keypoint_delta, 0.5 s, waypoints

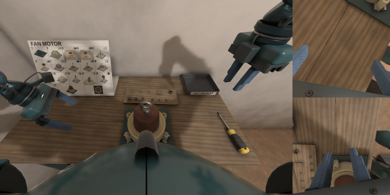R 263 215 249, 0 100 -1, 22 -1 -98, 30. L -290 351 227, 44 89 11, 28 -2 -96, 110. Base. Head 0 49. Camera 491, 0 75 66, 100 0 0

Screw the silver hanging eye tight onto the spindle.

done
